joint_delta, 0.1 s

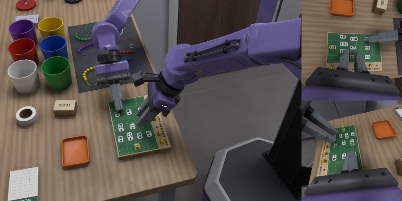R joints 93 50 65 87 139 48 -94, 573 -135 34, 14 78 -61, 99 -16 1, 0. L joints 125 -1 45 98 80 42 69, 532 -52 54, 47 -16 -87, -33 -94 -1, 21. Torso joints 672. Camera 738 522 773, -25 -63 -73, -92 39 -2

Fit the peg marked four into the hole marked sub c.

R493491494489497501500500 L493496501486504501492500
